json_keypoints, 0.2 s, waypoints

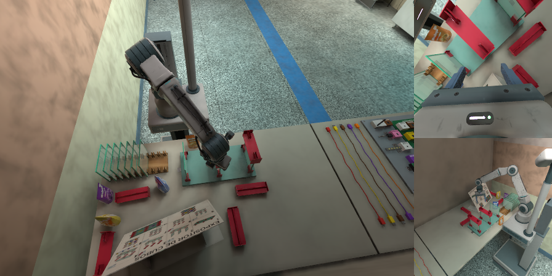R 495 196 1103, -20 7 -98, 65 75 -9, 82. Base. Camera 815 121 1825, -52 7 -85, 14 99 -1
{"arm": {"points": [519.9, 188.6, 1220.6, 462.0, 157.9, 1107.8, 528.7, 235.0, 1099.0]}, "base": [0.0, 0.0, 0.000]}

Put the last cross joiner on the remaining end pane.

{"arm": {"points": [562.6, 84.1, 1211.3, 494.7, 68.0, 1101.1, 586.6, 110.0, 1085.7]}, "base": [0.2, 0.0, -0.001]}
